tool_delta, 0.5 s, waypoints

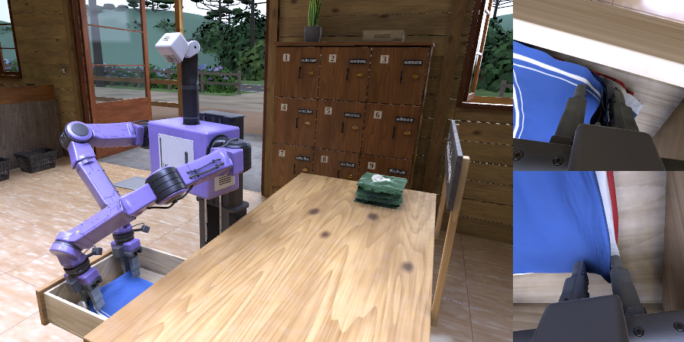R -421 717 1104, 16 98 -9, -88 18 44, 29. L -479 719 936, 23 97 7, -89 18 43, 29. Base. Camera 1414, 1 29 96, 100 -2 0

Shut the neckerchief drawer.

R500509493495500500509 L499520492495500501509 B500500500
